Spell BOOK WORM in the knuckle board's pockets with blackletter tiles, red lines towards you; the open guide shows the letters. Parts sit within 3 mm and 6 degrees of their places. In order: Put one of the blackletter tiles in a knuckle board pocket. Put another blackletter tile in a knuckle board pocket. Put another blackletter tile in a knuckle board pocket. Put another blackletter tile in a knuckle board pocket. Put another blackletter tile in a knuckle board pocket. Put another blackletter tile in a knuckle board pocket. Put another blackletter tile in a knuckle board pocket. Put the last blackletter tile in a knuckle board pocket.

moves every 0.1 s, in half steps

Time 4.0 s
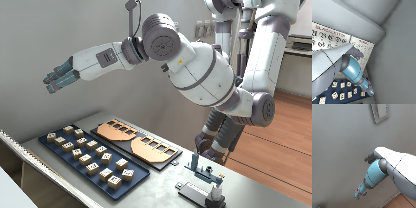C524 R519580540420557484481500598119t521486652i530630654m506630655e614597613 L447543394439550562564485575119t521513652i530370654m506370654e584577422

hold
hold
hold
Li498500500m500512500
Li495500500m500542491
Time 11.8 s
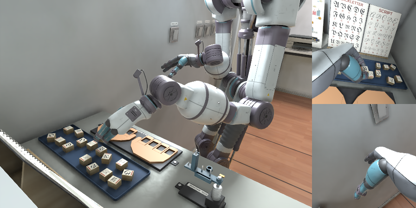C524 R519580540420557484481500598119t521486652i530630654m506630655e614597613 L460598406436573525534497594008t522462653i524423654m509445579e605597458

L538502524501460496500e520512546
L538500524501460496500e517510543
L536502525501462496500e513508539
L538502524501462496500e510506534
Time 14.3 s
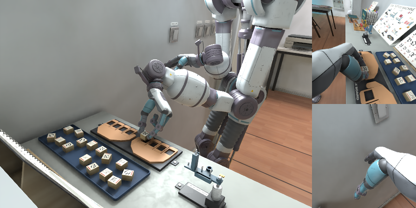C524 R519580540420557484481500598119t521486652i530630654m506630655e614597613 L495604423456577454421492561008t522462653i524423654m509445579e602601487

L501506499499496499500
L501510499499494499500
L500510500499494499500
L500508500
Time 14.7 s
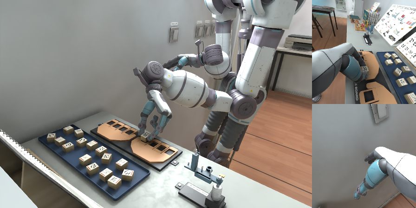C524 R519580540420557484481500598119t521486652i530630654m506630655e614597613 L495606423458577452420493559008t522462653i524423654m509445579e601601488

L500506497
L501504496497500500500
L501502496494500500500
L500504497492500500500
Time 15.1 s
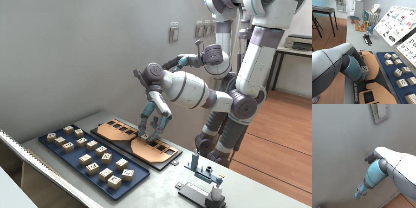C524 R519580540420557484481500598119t521486652i530630654m506630655e614597613 L495607422459576451419494559008t522462653i524423654m509445579e601601487

L500506500487500502500
L500508503485500502500t502490498m500499500
L502508504486500501500
L500506503489500500500
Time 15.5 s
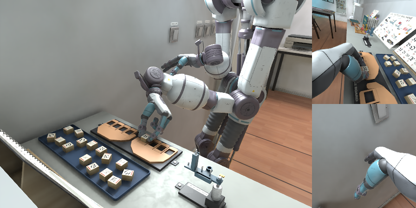C524 R519580540420557484481500598119t521486652i530630654m506630655e614597613 L496607423458571443419499559009t523462653i524423654m509444579e604601487

hold
hold
hold
L500500500
hold
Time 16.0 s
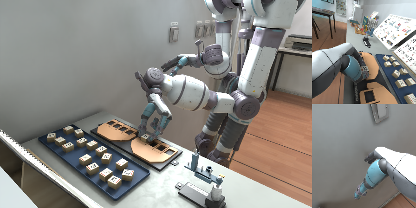C524 R519580540420557484481500598119t521486652i530630654m506630655e614597613 L496607423458570442419500559009t523462653i524422654m509444579e605601487

hold
hold
L500500500
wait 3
Lt500494499i501506499
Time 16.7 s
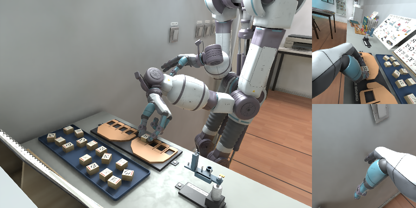C524 R519580540420557484481500598119t521486652i530630654m506630655e614597613 L496607423458570442419500559008t523462653i524422654m509444579e604601487

Lt500498500i500502500
Lt500501500i500499500
hold
Lt500501500
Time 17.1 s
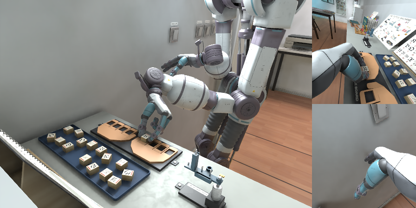C524 R519580540420557484481500598119t521486652i530630654m506630655e614597613 L496607423458570442419500559011t523463653i524420655m509444579e604601487

Lt500501500i500499500
Lt500503500i500497500
Lt500504500
hold
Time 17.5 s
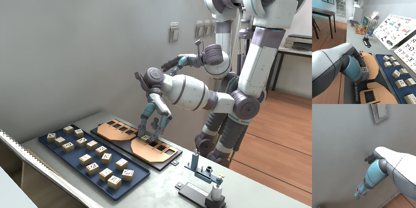C524 R519580540420557484481500598119t521486652i530630654m506630655e614597613 L496607423458570442419500559015t523466653i524418655m509444579e604601487

Lt500503500i499500500
L500498500i500501500
L499490499
L498478496i500500499m500501503
L493470490501502499500t499500500i499498500m500501507
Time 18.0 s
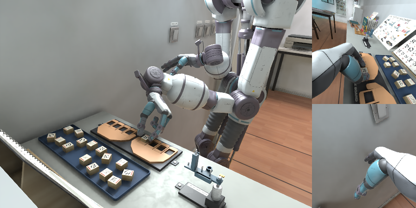C524 R519580540420557484481500598119t521486652i530630654m506630655e614597613 L495605423458570442419500559016t523468653i524419654m509444579e604601487

L484466482503502497500t499499500i499499500m500500507
L469470466507504495500m500500508
L454476450510506493500t499499500m500499504e443490461
L438484432511508491500m500500503e431484448
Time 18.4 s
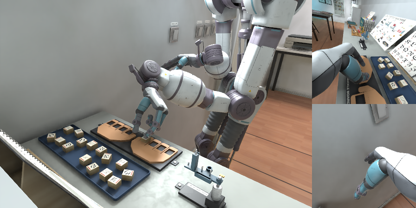C524 R519580540419557484481500598119t521486652i530630654m506630655e614597613 L490600417459573446421500561016t522467653i523417654m509445589e596600482

L426488421512510490500m500500503e421478444
L423492415514512488500e417474443
L423496415515512487500e417470443
L422498417514512488500i500499500m500501502e418464441
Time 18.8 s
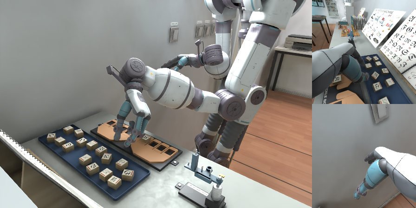C524 R519581540420557484481500598119t521486652i530630654m506630655e614597613 L475599401462582456426501567016t522467653i523417654m509445591e579595471

L422498417514512488500e420458442
L429502424512510490500e428458448
L439508433511510491500e440462453
L454512452508508494500
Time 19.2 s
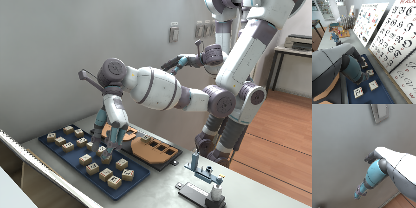C524 R519580540420557484481500598119t521486652i530630654m506630655e614597613 L461599386466588466430501572015t522467653i523417654m509446593e564586460

L470516467504506496500
L487518485
L496518496
L500510500501500501500
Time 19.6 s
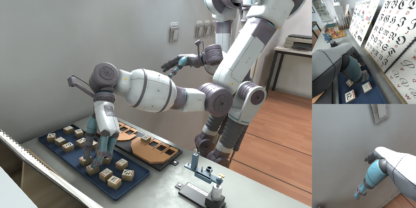C524 R519580540420557484481500598119t521486652i530630654m506630655e614597613 L457603381467589469432501574015t522467653i523417654m509446593e561584457

hold
L500500500
hold
hold
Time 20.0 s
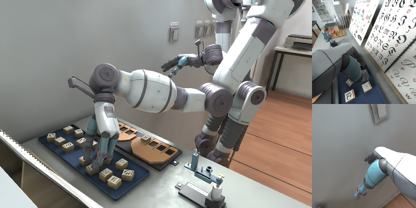C524 R519580540420557484481500598119t521486652i530630654m506630655e614597613 L457603381467589470432500574015t522467653i523417654m509446593e561584457

L499506501
L497514503
L499522504
L500524503497500500500
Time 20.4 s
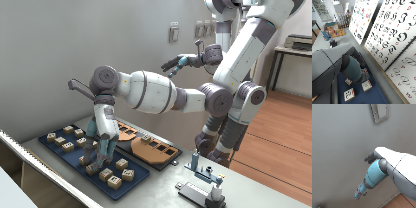C524 R519580540420557484481500598119t521486652i530630654m506630655e614597613 L456605382467589470432500574015t522467653i523417654m509446593e561584458

L501522501
L500518500
L500510500
L500506500
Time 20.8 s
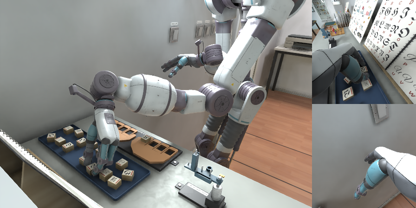C524 R519580540420557484481500598119t521486652i530630654m506630655e614597613 L456609382467589469432501574015t522467653i523417654m509446593e562585459

L500504500
hold
hold
Lt500499500
Lt500496500i500503500
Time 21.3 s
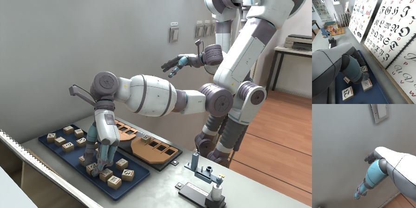C524 R519580540420557484481500598119t521486652i530630654m506630655e614597613 L456610382467589469432501574015t522467653i523417654m509446593e562585459

hold
Lt500496500i500503500
Lt499496500i500504500
hold
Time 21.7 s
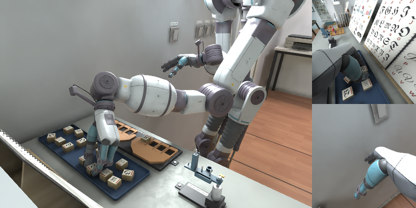C524 R519580540420557484481500598119t521486652i530630654m506630655e614597613 L456610382467589469432501574010t522463653i523420655m509446593e562585459

Lt500501500i500499500
Lt501497499i501503499m500500499
Lt501493498i501507498m500500496
Lt501490498i501509498
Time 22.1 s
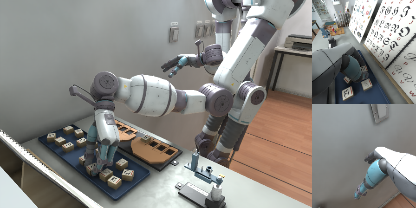C524 R519580540420557484481500598119t521486652i530630654m506630655e614597613 L456610382467589469432501574008t522462653i524421654m509446592e562585459

L500496500t501491498m500500496
L500484500t501491498i501509498m500500496
L500470500500502500500t501491498m500500496
L504460501501506501500m500500496
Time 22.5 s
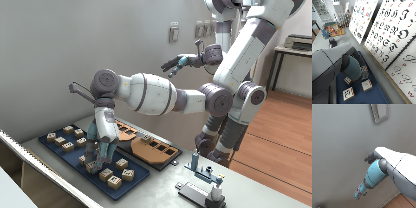C524 R519580540420557484481500598119t521486652i530630654m506630655e614597613 L456607382467589469433501574007t522461653i523421654m509446586e561585459

L511460502501512501500m500500496
L517466505501520499500e536512482
L520474505501528499500m500500496
L526482505501534499500e566518463
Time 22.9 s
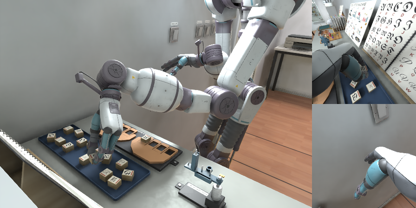C524 R519580540420557484481500598119t521486652i530630654m506630655e614597613 L459599383463589474443500582007t522461653i523421655m509446582e567587456

L530490506503538500500e577518457
L530492506503540500500m500499498e580518460
L529496507503540500500e576514467
L530500509503540500500
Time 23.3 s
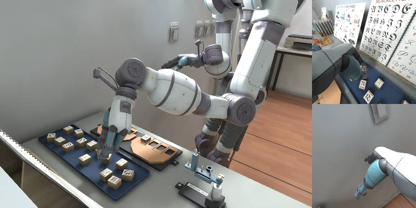C524 R519580540420557484481500598119t521486652i530630654m506630655e614597613 L464598385459590484463500593007t522461653i523421655m509445579e583590448

L529498507503542500500
L530500506501542499500
L528500504501540499500
L528500504503540500500e572494457
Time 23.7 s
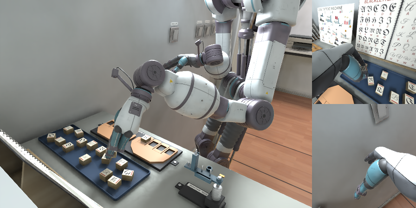C524 R519580540420557484481500598119t521486652i530630654m506630655e614597613 L470598387457591498494499600008t522461653i523421655m509445579e597591442

L527500506503540500500
L530500506503540500500
L529500507503540500500
L527500506501540499500
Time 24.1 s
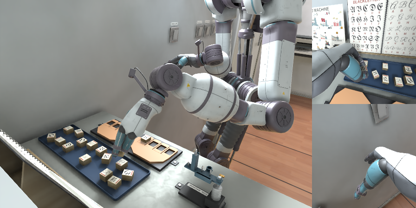C524 R519580540420557484481500598119t521486652i530630654m506630655e614597613 L476598390459591511522498598008t522461653i523421655m509445579e611589433

L527500506501540499500
L527500506501540499500
L527500506503542500500e557466444
L526500505503542500500e553462443
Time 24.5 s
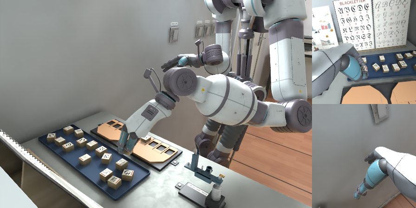C524 R519580540420557484481500598119t521486652i530630654m506630655e614597613 L482598392465591522549498587008t522461653i523421655m509445579e622583424

L526500505501540499500e547460446
L524498506501540499500
L526500507503540497500
L526502507503540497500
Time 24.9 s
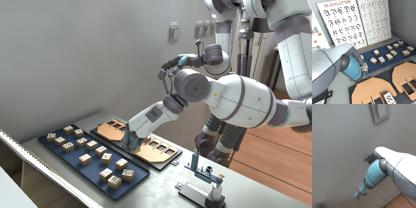C524 R519580540420557484481500598119t521486652i530630654m506630655e614597613 L487598394474592530571497570008t522461653i523421655m509445579e631575413

L524500506501540499500
L524500506501540499500
L524500506501538499500
L524500506501538499500
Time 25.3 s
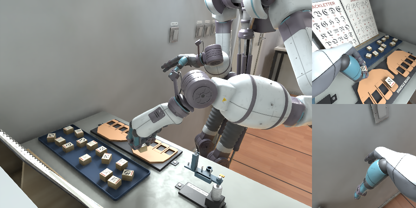C524 R519580540420557484481500598119t521486652i530630654m506630655e614597613 L493598396485592536588496548008t522461653i523421655m509445579e636567405

L524500509501540499500
L524500509501540499500
L524500509501540499500
L524500509500540497500
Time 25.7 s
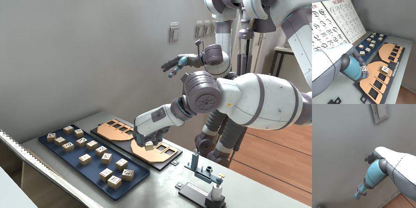C524 R519580540420557484481500598119t521486652i530630654m506630655e614597613 L497598398494592538597495526008t522461653i523421655m509445579e638560399

L524500509500540497500
L523500508500540497500
L523502510501540499500
L523500510500538500500
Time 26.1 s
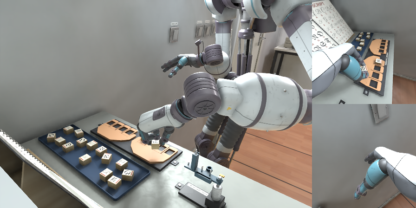C524 R519580540420557484481500598119t521486652i530630654m506630655e614597613 L503598401508593537600494494008t522461653i523421655m509445579e636555394

L525500512499538499500
L525500512500540497500
L525500512500540497500
L523502513499540499500
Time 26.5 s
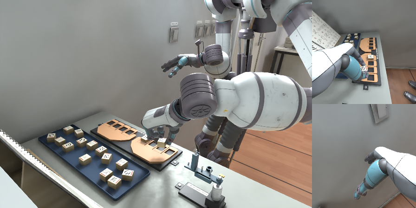C524 R519580540420557484481500598119t521486652i530630654m506630655e614597613 L509598403518593532594493468008t522461653i523421655m509445579e634552391

L523506513499538499500
L522510512499536499500
L520512510500530497500
L516518506500524497500
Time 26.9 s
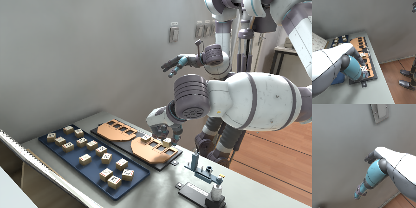C524 R519580540420557484481500598119t521486652i530630654m506630655e614597613 L514600405526593526583492445008t522461653i523421655m509445579e630551390

L510520504500518500500
L506524503500510500500
L503522503
L501514501
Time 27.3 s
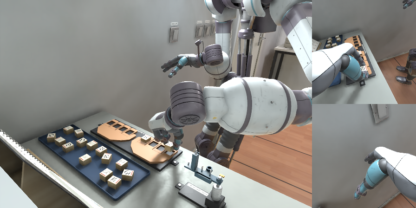C524 R519580540420557484481500598119t521486652i530630654m506630655e614597613 L515604406528593523578492439008t522461653i523421655m509445579e629552391

hold
hold
hold
L499502499501498501500
L500506497
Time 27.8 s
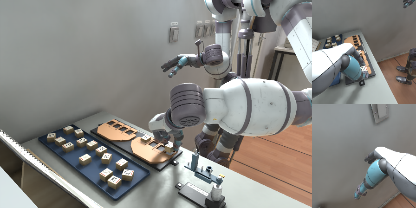C524 R519580540420557484481500598119t521486652i530630654m506630655e614597613 L515605406527593524579492439008t522461653i523421655m509445579e629552391

L501508499501498501500
L501508501
hold
L499504504501500501500
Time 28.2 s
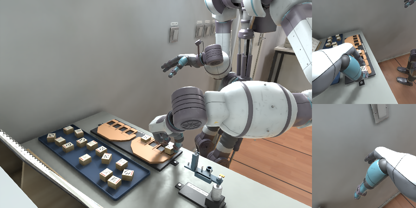C524 R519580540420557484481500598119t521486652i530630654m506630655e614597613 L515606406527593525579493440008t522461653i523421655m509445579e630553391

L499502504506500500500
L500502503508500500500
L499502499513500498500t502490498
L498504496515500498500
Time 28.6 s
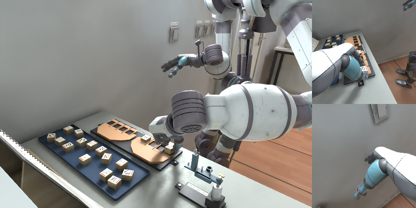C524 R519580540420557484481500598119t521486652i530630654m506630655e614597613 L515607406527592530579496439008t522461653i523422654m509445579e629554392

L498506496514500499500
L498506496511500500500
L500504497
hold
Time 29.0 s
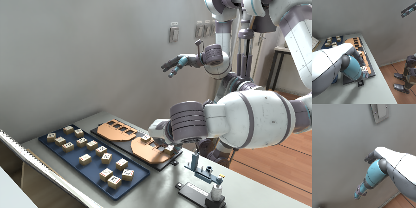C524 R519580540420557484481500598119t521486652i530630654m506630655e614597613 L515607406527589537579501439008t522461653i523422654m509445579e627556394

hold
Lt501495499i501504499
Lt500501500i500501500
Li500499500
hold
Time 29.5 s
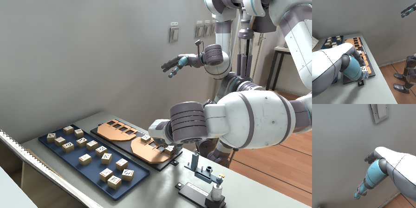C524 R519580540420557484481500598119t521486652i530630654m506630655e614597613 L515607406527589537579501439010t521464654i524422654m509445579e627556394

Lt501500500i499498500
Li499497500
Lt500504499i499494500
Li499493500
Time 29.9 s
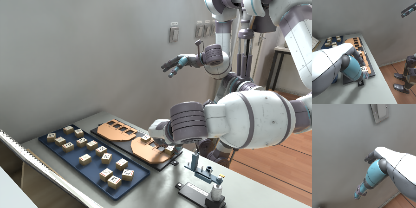C524 R519580540420557484481500598119t521486652i530630654m506630655e614597613 L515607406527589537579501439012t522465654i523420654m509445579e627556394

Lt500504500i499493501
Lm500500502
L500492500i500501500m500501507
L500480500m500502509
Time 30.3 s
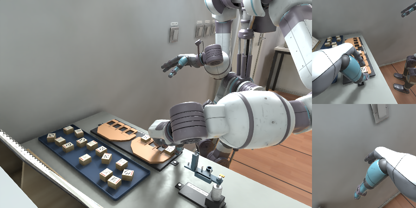C524 R519580540420557484481500598119t521486652i530630654m506630655e614597613 L515607406527589537579501439019t522469654i522414655m509445581e627556393

L496470496500498500500m500501509
L491468492500496500500i500501500m500500507
L478470480500490500500m500499504
L463474463500484500500m500500503
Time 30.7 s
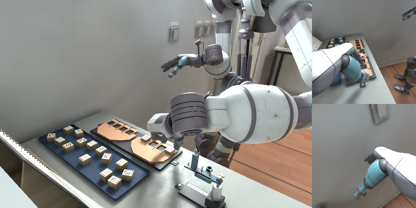C524 R519580540419557484481500598119t521486652i530630654m506630655e614597613 L514602405527589537581501441017t522469654i523416654m509446590e626554392

L445480447500476500500m500500502
L432488435500470500500
L425496428500466500500
L422500425500464500500
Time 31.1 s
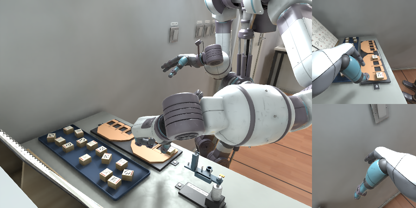C524 R519580540420557484481500598119t521486652i530630654m506630655e614597613 L500598392519589542591500458017t522469654i523416655m509446593e618554391

L423504430497466500500
L432506435497468500500
L444512449496474502500
L460518463497480500500
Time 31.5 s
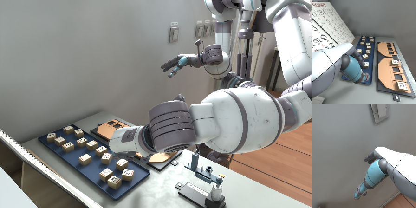C524 R519580540420557484481500598119t521486652i530630654m506630655e614597613 L486599379510589545598500479017t522469654i523416655m509446593e608554392

L476520478497488500500
L491520489
L497516497
hold
